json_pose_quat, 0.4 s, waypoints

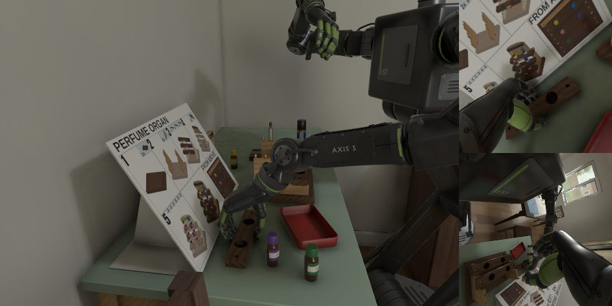R 289 -80 1162, 36 22 -91, -44 90 4, 52, tips 15 13 124, 21 81 126, 4 81 125, -13 81 121, -27 83 110. L 545 242 795, 0 0 -100, -94 35 0, 38, tips 15 -18 125, 21 -71 126, 4 -70 126, -12 -69 122, -28 -72 109. Base. Camera 594 846 1185, -4 -95 -31, -100 5 -4
{"right": {"position": [0.289, -0.080, 1.162], "rotation": [0.206, -0.216, 0.952, 0.068], "gripper": 0.052, "thumb": [0.015, 0.013, 0.124], "index": [0.021, 0.081, 0.126], "middle": [0.004, 0.081, 0.125], "ring": [-0.013, 0.081, 0.121], "little": [-0.027, 0.083, 0.110]}, "left": {"position": [0.545, 0.242, 0.795], "rotation": [0.002, -0.572, 0.820, 0.000], "gripper": 0.038, "thumb": [0.015, -0.018, 0.125], "index": [0.021, -0.071, 0.126], "middle": [0.004, -0.070, 0.126], "ring": [-0.012, -0.069, 0.122], "little": [-0.028, -0.072, 0.109]}, "base": [0.000, 0.000, 0.000]}

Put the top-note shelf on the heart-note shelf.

{"right": {"gripper": 0.053, "ring": [-0.013, 0.081, 0.122], "little": [-0.028, 0.084, 0.109]}, "left": {"position": [0.545, 0.242, 0.802], "rotation": [0.002, -0.572, 0.820, -0.001], "gripper": 0.021, "thumb": [0.016, -0.036, 0.121], "index": [0.021, -0.063, 0.123], "middle": [0.004, -0.067, 0.124], "ring": [-0.013, -0.065, 0.121], "little": [-0.028, -0.067, 0.109]}}
